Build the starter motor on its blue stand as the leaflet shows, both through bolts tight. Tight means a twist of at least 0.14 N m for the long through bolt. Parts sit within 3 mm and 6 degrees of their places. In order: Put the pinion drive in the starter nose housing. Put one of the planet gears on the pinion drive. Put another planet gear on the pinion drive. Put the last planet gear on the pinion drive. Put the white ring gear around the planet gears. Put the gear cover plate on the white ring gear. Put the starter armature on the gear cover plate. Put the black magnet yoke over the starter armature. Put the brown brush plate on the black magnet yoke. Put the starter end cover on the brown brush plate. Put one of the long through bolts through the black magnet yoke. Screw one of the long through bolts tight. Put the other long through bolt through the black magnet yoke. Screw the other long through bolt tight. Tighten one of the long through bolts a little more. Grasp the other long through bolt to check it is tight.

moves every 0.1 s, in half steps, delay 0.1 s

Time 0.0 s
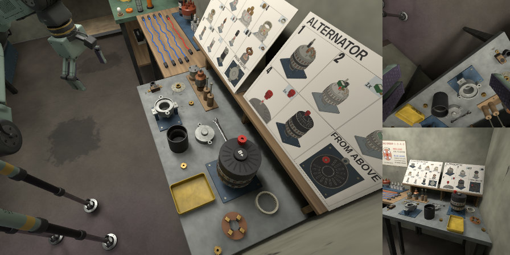C555 R414604375505600500532499595120e331577402

hold
B502499496
B507498484
B514496469
B521494453
B526492443
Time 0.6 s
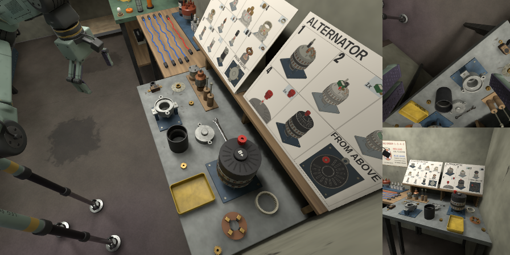C555 R423603370506600499538498593120e339577402

B529491434
B530490431
B530490431
B529491434
B525492442
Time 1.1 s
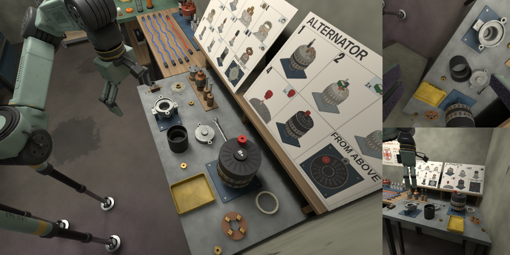C555 R455604346505600498559499581120e380576398

B519494455
B514496469
B507498484
hold
hold
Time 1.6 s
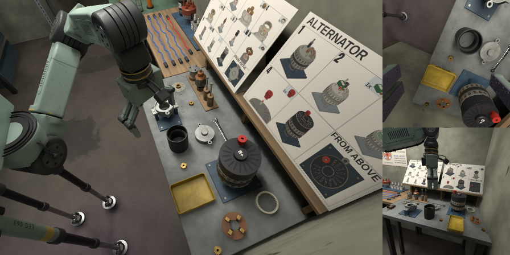C555 R470604331504600498569499573120e406576390

hold
hold
hold
hold
R504494517500482500460
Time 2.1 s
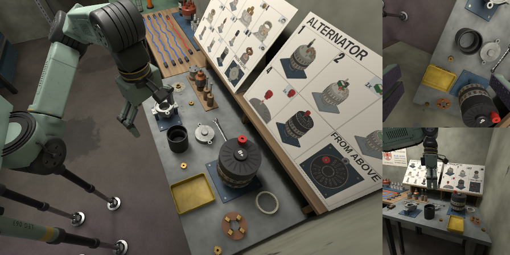C555 R469604331505600498569498573120e405577390

R510490537500460500460
R512496554500440500460
R515504567501428502460
R516508568500424500460e468490499
R516512568500424500460e483506507
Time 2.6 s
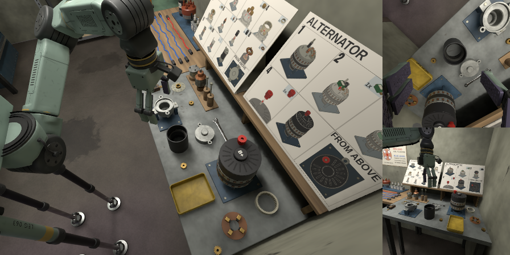C555 R472603343504600500528499596095e398572389

R516514571500422500460e483504504
R518516570501424502463e483496499
R518514570501424502500e494508506
R518516570500422500500e496508505
R516518568500424500500e493500500
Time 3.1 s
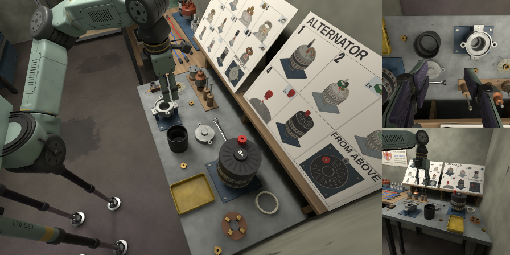C555 R477607362503600502458499591049e394573390

R515518569500422500500e502512506
R516518568500422500500e506516508
R518522570500422500500
R518520570500424500500
R515518569500424500500e506498498
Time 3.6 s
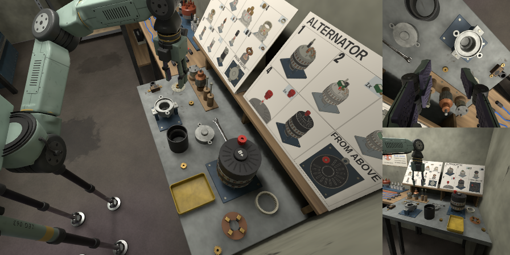C555 R481612381500600502409499540044e395576391

R516520571500422500500e514520510
R516522568502424499500e517522511
R518524567502424499500
R518522570502422499500
R518522570499422498500
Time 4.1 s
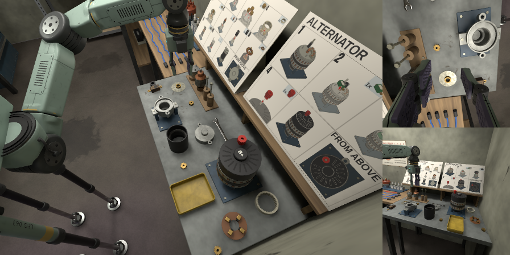C555 R486618400499600501405499470044e398578392

R516522568499424498500
R518522570502422499500
R518524570502422499500
R518526570502422499500
R518526570502422499500
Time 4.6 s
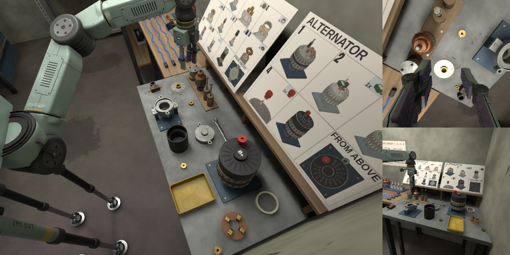C555 R490624418499600500448499415044e405580392

R519526569502424499500
R518528567502424499500
R517530566502426499500
R516530561503432498500
R513526549503446498500
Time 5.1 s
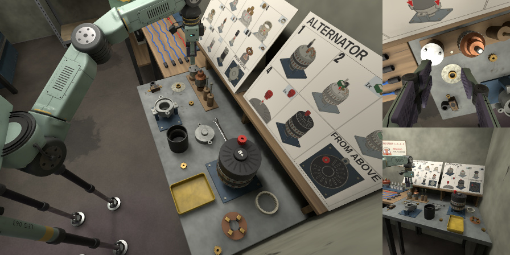C555 R494631436499600499515499401044e418586390

R508522531502466499500
R506512516502482499500
R503506505
hold
hold
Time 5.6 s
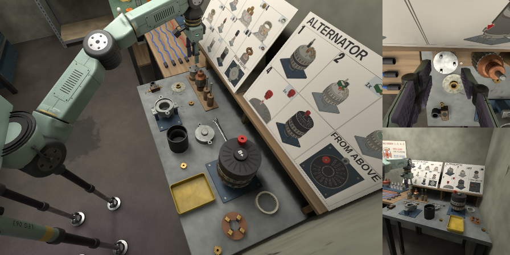C555 R496635442500600500537500407044e425590389

R498516497500500500500
R498532494500498500500e483494507
R499542496e487486502
R499542498e492484498
R499538498e493490500
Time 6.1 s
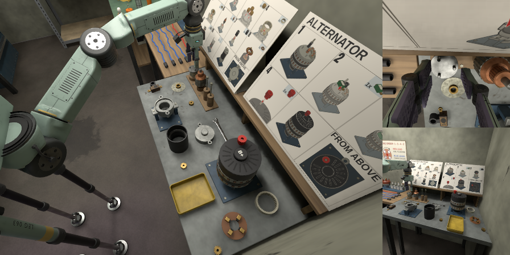C555 R496642441500600500538500407044e422589389

R499532498500500500480e496496501
R500516500500502500500
R500506500500504500500
hold
hold
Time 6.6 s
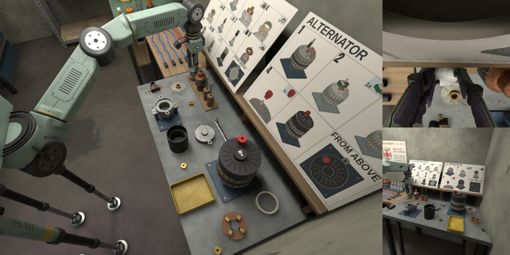C555 R496648441500600500536500407033e421588390

hold
hold
R500476500500500500490
R499452498500502500500
R497426492500508500500
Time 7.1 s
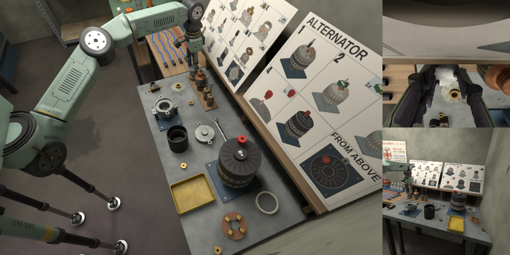C555 R496645441500600500536500407032e421588389

R491418482500516500500
R485426474500528500500
R481446467500534500500
R481462464500536500500
R480470463500538500500e456474503
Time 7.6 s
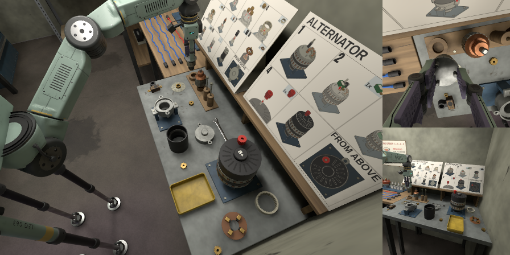C555 R492628435500600500515500401032e418579387

R478478464498538501500e458488509
R478482464498538501500e460496512
R481486464500536500500e461502514
R481488464500536500500e461508514
R481488464498536501500e467512515
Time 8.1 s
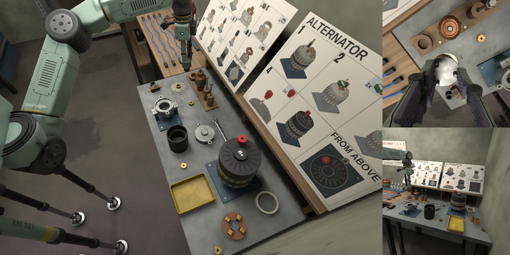C555 R487623425500600501481501402032e406575389

R481490464498536501500e468514514
R481494464498536501500e468518514
R480494466500538500500e469512511
R478494464500538500500e470502505
R480496463498538501500
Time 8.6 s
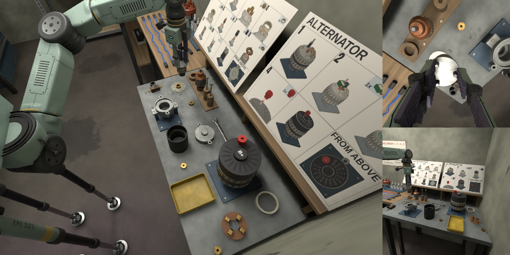C555 R482622416500600501449501414032e397578393

R482496462498538501500
R481498464500536500500
R481500464500536500500
R480500466498536501500
R480500466498536501500
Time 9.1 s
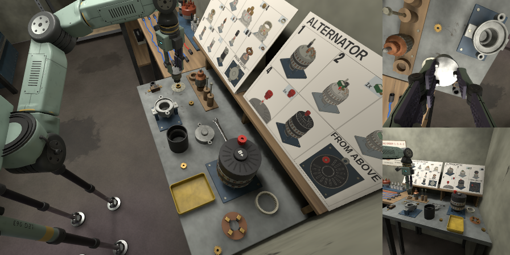C555 R477622406500600501423501437032e389578393

R480502463500538500500
R480502463500538500500
R481504464498536501500
R481504464498536501500
R481506464500536500500
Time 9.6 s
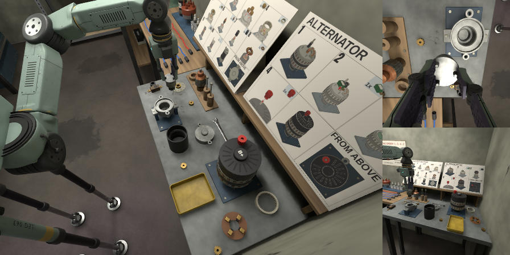C555 R471623397500600501406500466032e383580394

R481506464500538500500
R480508466498538501500
R480510466498536501500
R481514464500536500500
R485526469499530498500
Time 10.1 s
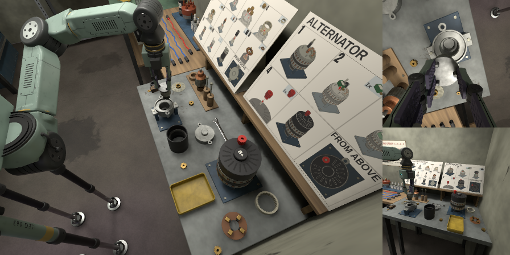C555 R466626387500600501400500500032e379583395

R487540477498522501500
R492544488498512501500
R498538497500504500500
R500522500
hold
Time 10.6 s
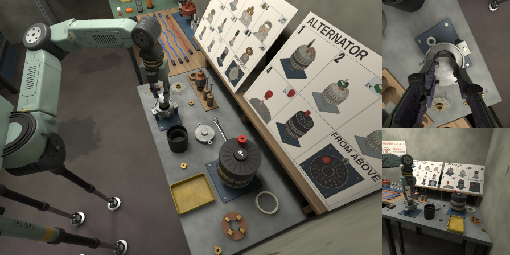C555 R464636383500600501401500514032e376588397

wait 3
R500498500
R497502499
R497506499499502498500
R497508499
R500508500
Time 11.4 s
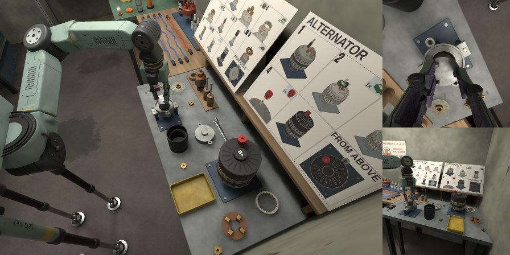C555 R464637383500600500401500515032e375589397

R500510500e501512504
R502508499
R500510500
R500508500
R500508500
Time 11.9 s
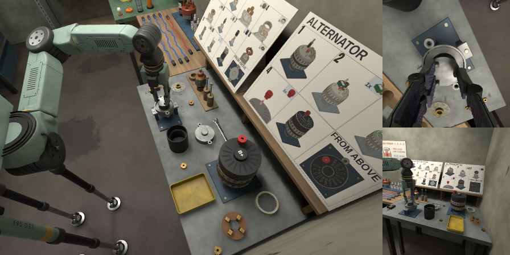C555 R464640383501600500401501515032e375592398

R500508500
R500510500
R500508500
R500508500
R499508498
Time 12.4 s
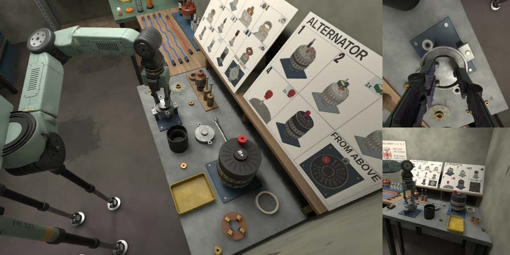C555 R464643383501600500401501515032e375593399

R499510498
R500508500
R500504500
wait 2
R500502500500500500510
R500502500500500500507
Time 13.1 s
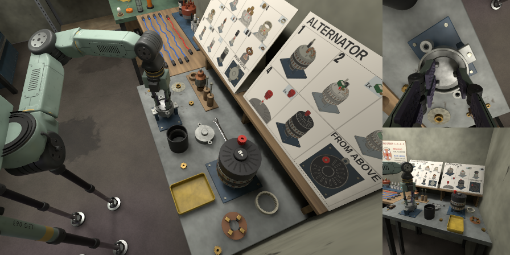C555 R464646383501600500401501515032e375594399

hold
hold
hold
hold
hold
hold
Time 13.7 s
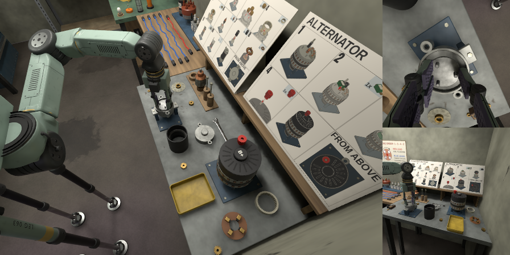C555 R464646383501600500401501515039e375594399

R501488494
R506464487
R515452461497498499500
R527460429496494501500
R536478406496494501493
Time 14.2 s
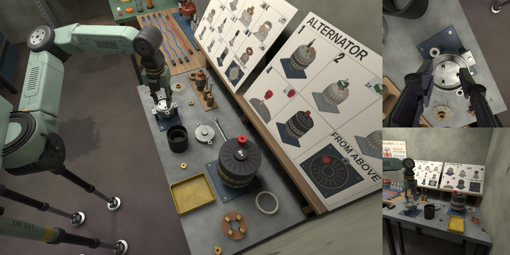C555 R466639377501600499401501514039e377591398

R540490397496494501500
R540498397494494502500
R541502396494494502500e577488490
R543506395494494502500e587510493
R540508397493494500500e589526494
